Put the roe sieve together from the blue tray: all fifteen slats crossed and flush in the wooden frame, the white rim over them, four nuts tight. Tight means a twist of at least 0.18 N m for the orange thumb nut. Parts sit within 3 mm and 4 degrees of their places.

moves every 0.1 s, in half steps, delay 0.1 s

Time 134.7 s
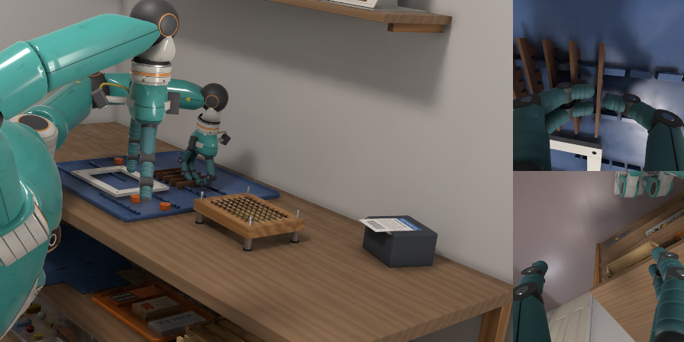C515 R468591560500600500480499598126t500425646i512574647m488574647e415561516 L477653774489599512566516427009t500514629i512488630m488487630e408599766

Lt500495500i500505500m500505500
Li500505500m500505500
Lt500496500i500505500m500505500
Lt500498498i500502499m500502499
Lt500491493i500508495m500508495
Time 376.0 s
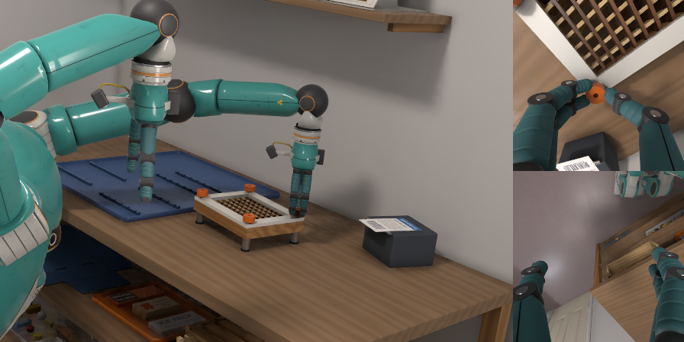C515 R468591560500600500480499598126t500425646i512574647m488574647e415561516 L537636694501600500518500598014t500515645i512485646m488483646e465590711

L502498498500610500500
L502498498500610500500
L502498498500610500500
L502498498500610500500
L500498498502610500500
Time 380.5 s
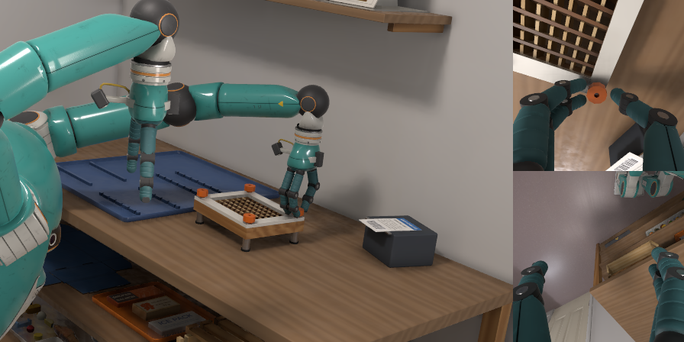C515 R468591560500600500480499598126t500425646i512574647m488574647e415561516 L538636694500600500551500586030t500524645i512477647m488477647e466591711

L498502500500392500500
L498500498500390500500
L498498498500390500500t500496500i500504500m500505500
L498500500500390500500t500495500i500505500
L498500498500398500500t500495500i500505500m500506500
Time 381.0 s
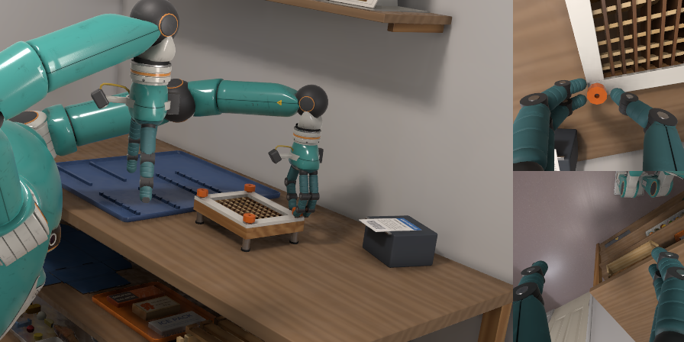C515 R468591560500600500480499598126t500425646i512574647m488574647e415561516 L537636693500600500453500588028t500523645i512478647m488478647e465589711

L500500498500438500500t500495500i500505500m500506500
L500500500t500495500i500505500m500501499
Lt500500499i500505500
Lt500499500i500501500m500503499
Lt500487495i500509496m500514496
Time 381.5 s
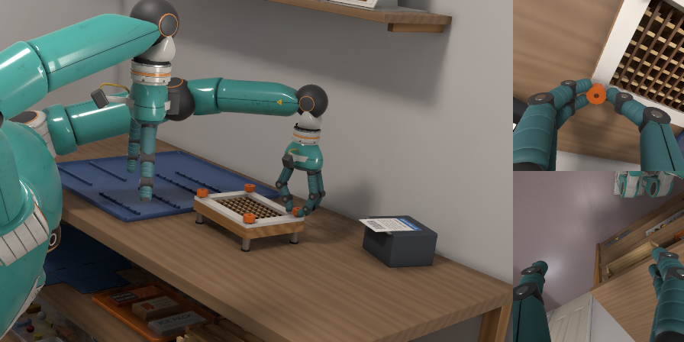C515 R468591560500600500480499598126t500425646i512574647m488574647e415561516 L537636693500600500417500556019t500518646i512484647m488480647e465588711

Lt500477490i500516493m500521493
L500500502500508500500t500475488i500518492m500521492
L500500502500546500500t500476488m500521492
L502500502500586500500t500476488m500522491
L502500504500604500500t500474486i500518492m500524490
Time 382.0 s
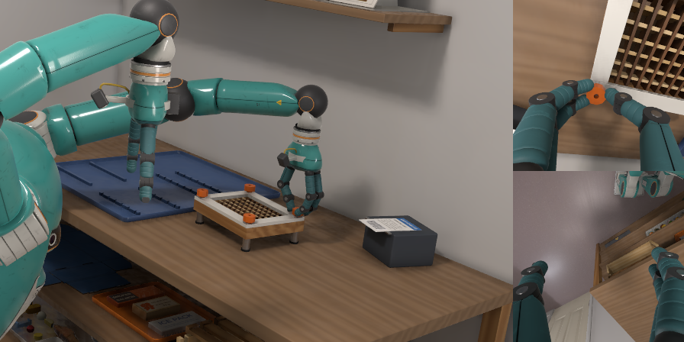C515 R468591560500600500480499598126t500425646i512574647m488574647e415561516 L537636693500600500433500574015t500516645i512486646m488482647e465589711

L502498502500610500500t500472485i500520491m500525489
L504498502500608500500t500470483i500522490m500527488
L504498500500608500500t500469482i500522489m500528487
L504498500500610500500
L504498498500610500500
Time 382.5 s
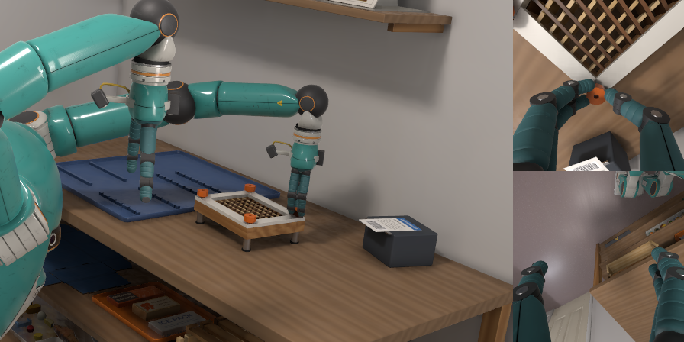C515 R468591560500600500480499598126t500425646i512574647m488574647e415561516 L537636694500600500529500596014t500516645i512487646m488482647e466590711

L504498496500608500500
L504498496500610500500
L502498496500612500500
L502498496500610500500
L500498496500608500500
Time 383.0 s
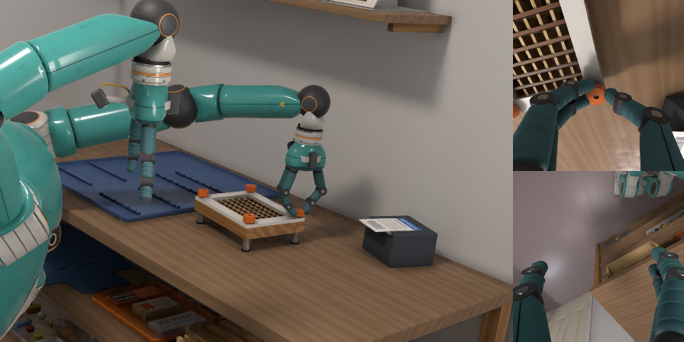C515 R468591560500600500480499598126t500425646i512574647m488574647e415561516 L538636693500600499597500524013t500515645i512487645m488482647e466592710

L500498496500610500500t500472485i500518492m500526489
L500500498500610500500t500473485
L498500500500608500500t500472485
L496498498500608500500t500469482i500520490m500528487
L496498498500610500500
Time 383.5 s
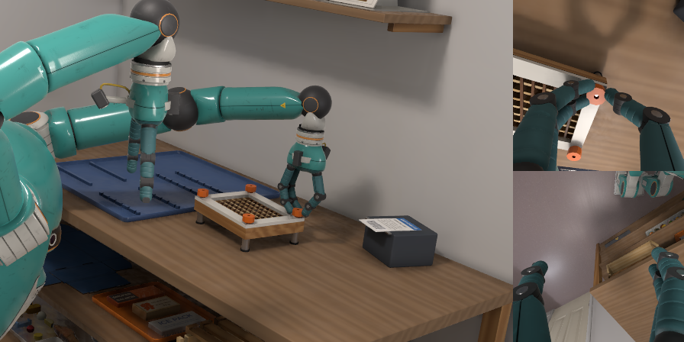C515 R468591560500600500480499598126t500425646i512574647m488574647e415561516 L538636692500600500571500429014t500516645i512487645m488482647e467593709

L496500500500610500500
L496500500500610500500
L496498500500610500500e494494506
L494498502500608500500
L494498504500608500500
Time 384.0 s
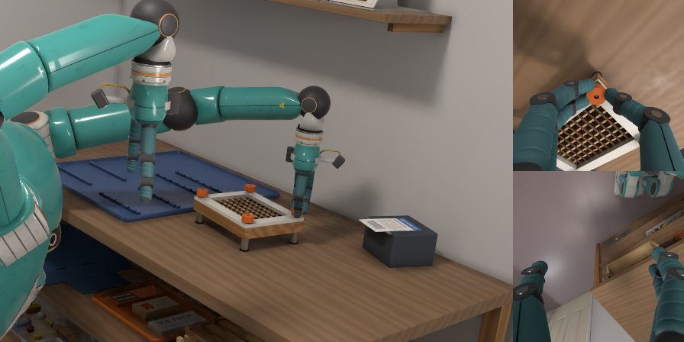C515 R468591560500600500480499598126t500425646i512574647m488574647e415561516 L538636692500600500476500403014t500516645i512487645m488483647e467593709

L496500504498604500500
L498500502500566500500i500524489m500526488
hold
hold
hold
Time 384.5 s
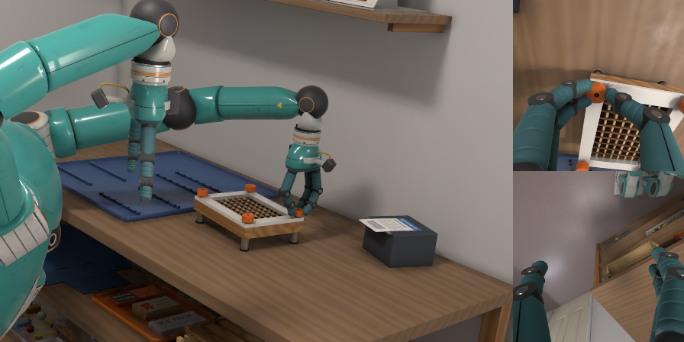C515 R468591560500600500480499598126t500425646i512574647m488574647e415561516 L537636692500600501426500433014t500516645i512485646m488485646e466593711

hold
hold
hold
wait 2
Lt500476488i500519492m500519492
Lt500492497i500507498m500507498
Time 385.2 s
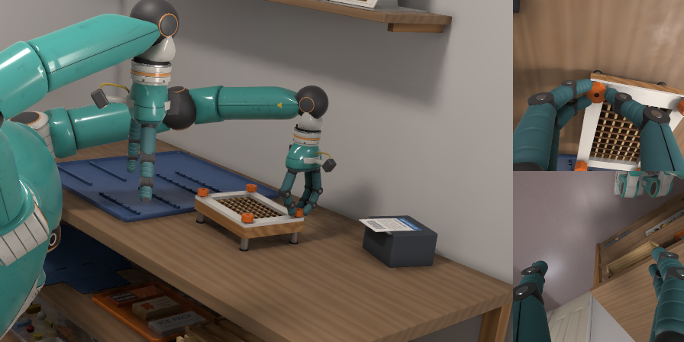C515 R468591560500600500480499598126t500425646i512574647m488574647e415561516 L537636692500600501426500433014t500516645i512485646m488485646e466593711

L500498500t500501500i500499500m500499500
Lt500502500i500498500m500498500
L500500500t500502500i500497500m500497500
Lt500503500i500496500m500496500
Lt500508500i500492500m500492500
Lt500507500i500494500
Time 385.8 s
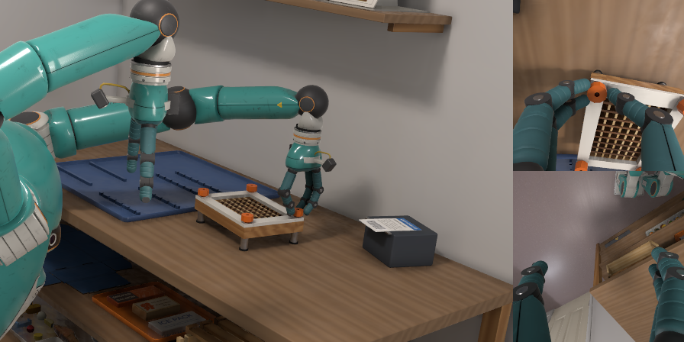C515 R468591560500600500480499598126t500425646i512574647m488574647e415561516 L537636692500600501426500433021t500520645i512481646m488481647e466593711

Lt500504500
Lt500501500m500499500
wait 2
L500498500
L500494500
L500488500t500504500i500496500m500496500
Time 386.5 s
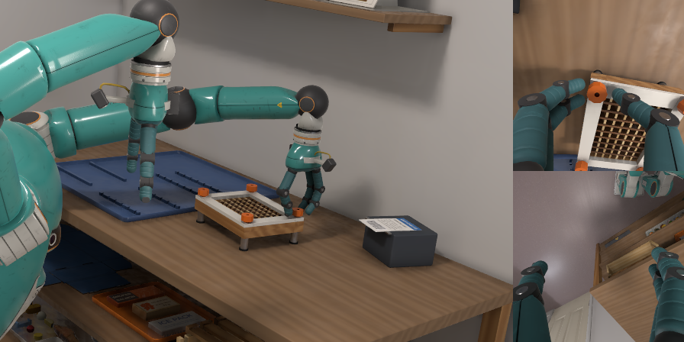C515 R468591560500600500480499598126t500425646i512574647m488574647e415561516 L537636692500600500425500433033t500526645i512475646m488475647e466593711

L500476500t500508500i500492500m500492500
L500462498
L498452498i500495500
L490450501
L470460500
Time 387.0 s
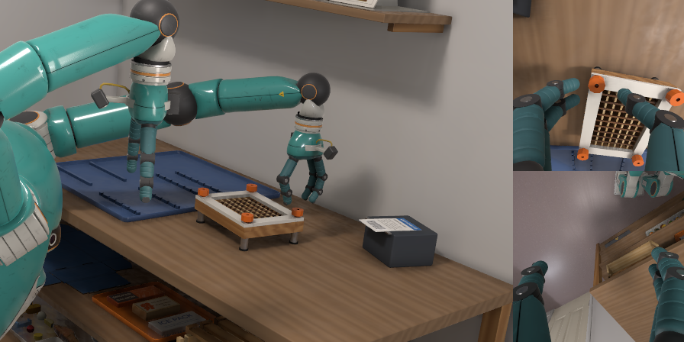C515 R468591560500600500480499598126t500425646i512574647m488574647e415561516 L537628692500600500426500433048t500533645i512468647m488468647e466590707

L448472499
L430482500
L422488497
L420492497
L418492497498500502500
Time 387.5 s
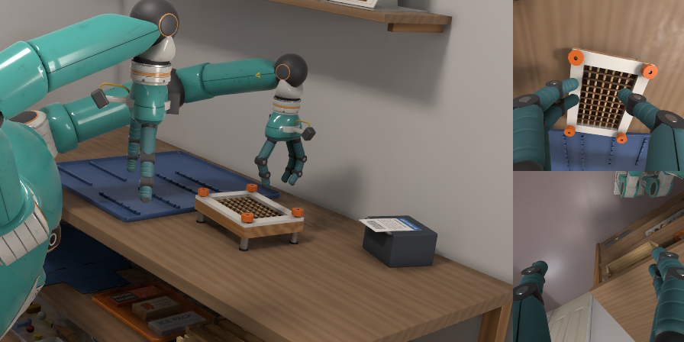C515 R468591560500600501480499598126t500425646i512574647m488574647e415561516 L522621692501600501425501433049t500534645i512467647m488467647e458585724

L420490499e457486553
L422484499e456482545
L428468496e458470530
L436454496e461464518
L442444497e467468512
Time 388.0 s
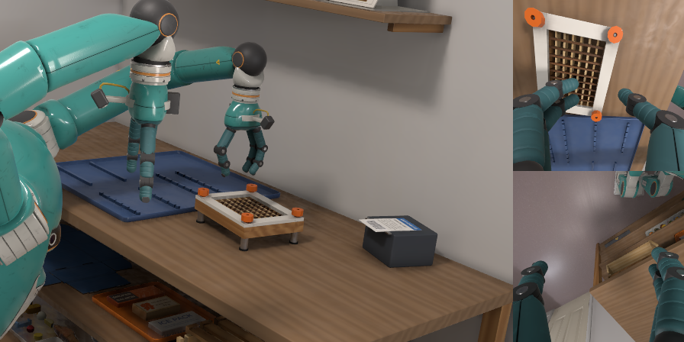C515 R468591560500600501480499598126t500425646i512574647m488574647e415561516 L501616691501600501425501433049t500534645i512467647m488467647e446580737

L448446499e474474507
L458454498
L470466498
L484482499
L496494500
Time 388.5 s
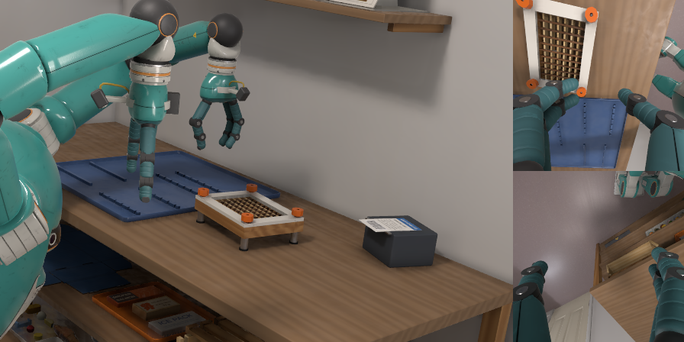C515 R468591560500600500480499598126t500425646i512574647m488574647e415561516 L488603691500600500425500433049t500534645i512467647m488467647e439574740

hold
hold
hold
hold
hold
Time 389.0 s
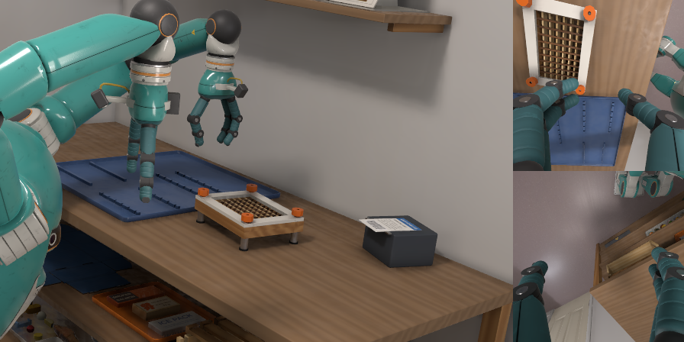C515 R468591560500600500480499598126t500425646i512574647m488574647e415561516 L487603691500600500425500433049t500534645i512467647m488467647e439573740

hold
hold
hold
hold
hold
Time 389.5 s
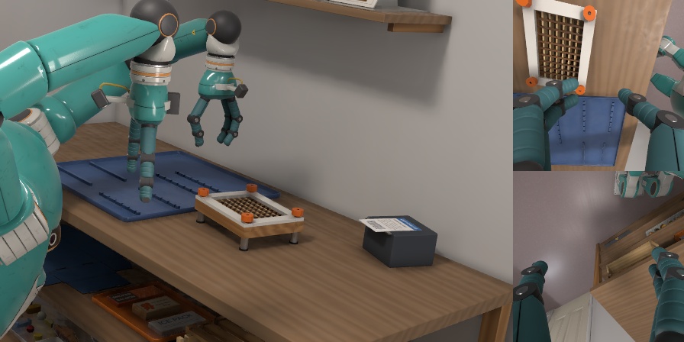C515 R468591560500600500480499598126t500425646i512574647m488574647e415561516 L487603691500600500425500433049t500534645i512467647m488467647e439573740

done
